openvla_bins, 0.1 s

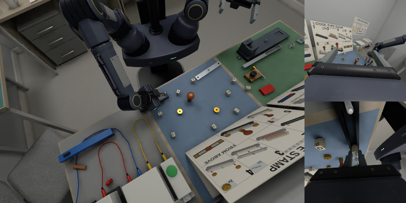R 46 -29 729, 59 -13 80, -48 -85 22, 17. L 312 -320 545, -30 92 -27, -95 -31 0, 110. Camera 705, -12 -38 -92

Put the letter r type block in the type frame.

128 128 128 127 129 128 22 128 128 128 128 128 128 255
